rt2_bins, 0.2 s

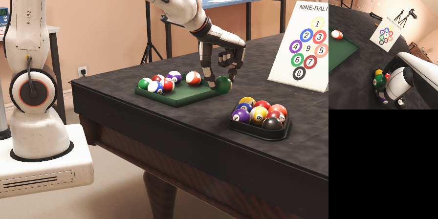R 610 75 130, 9 5 -99, 93 36 10, 30, tips 21 32 176, 21 101 178, 9 64 89, -14 60 79, -31 60 72. Camera 96 -1301 534, 22 92 -32, 97 -25 -5

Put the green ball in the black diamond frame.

0 139 100 128 130 124 132 228 128 128 128 128 128 128 128 128 128 128 128 128 128 128 128
